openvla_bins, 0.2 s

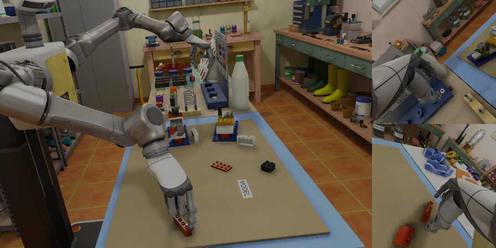R -11 211 727, 10 92 37, 48 29 -83, 53, tips 11 4 134, 16 98 135, 7 47 80, -11 43 71. L 77 -277 1446, 9 92 37, -98 2 19, 44, tips 14 -21 134, 26 -81 135, 7 -81 135, -11 -44 71. Base. Camera 520, -9 -92 -37

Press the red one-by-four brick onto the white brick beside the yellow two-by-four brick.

129 138 132 128 128 128 130 128 128 128 128 128 128 128 128 128 128 128 128 128 128 128 128 128 128 108 128 128 128 128 128 128 128 128 128 128 128 128 128 128 128
